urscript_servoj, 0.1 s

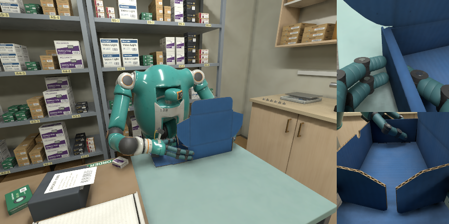R joints 33 23 -2 89 -83 84 -159, 467 -76 30, 1 97 -25, 100 0 2, 126, tips 0 -76 145, 12 72 147, -12 72 147. L joints 25 28 -18 128 -161 75 -69, 502 133 28, 77 -30 -57, -36 -93 1, 13, tips 0 16 144, 12 -16 146, -12 -12 146. Torso joints 477. Base. Camera 1036 -342 392, -90 33 -30, 35 94 -3
servoj([0.5772, 0.3983, -0.0311, 1.5446, -1.4497, 1.4726, -2.7708]) # right
rq_move(0) # right
set_thumb([0.000, -0.076, 0.145]) # right
set_index([0.012, 0.072, 0.147]) # right
set_middle([-0.012, 0.072, 0.147]) # right
servoj([0.4375, 0.4866, -0.3114, 2.2277, -2.8160, 1.3099, -1.1994]) # left
rq_move(230) # left
set_thumb([0.000, 0.016, 0.144]) # left
set_index([0.012, -0.016, 0.146]) # left
set_middle([-0.012, -0.012, 0.146]) # left
set_torso([0.477])
set_base([0.000, 0.000, 0.0000])

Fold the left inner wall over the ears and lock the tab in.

servoj([0.5753, 0.4022, -0.0232, 1.5445, -1.4494, 1.4701, -2.7749]) # right
rq_move(22) # right
set_thumb([0.000, -0.046, 0.152]) # right
set_index([0.012, 0.058, 0.151]) # right
set_middle([-0.012, 0.052, 0.152]) # right
servoj([0.3931, 0.4949, -0.3155, 2.2231, -2.8458, 1.2131, -1.2249]) # left
rq_move(231) # left
set_thumb([0.000, 0.014, 0.143]) # left
set_index([0.012, -0.016, 0.145]) # left
set_middle([-0.012, -0.011, 0.146]) # left
set_base([0.000, 0.000, -0.0001])
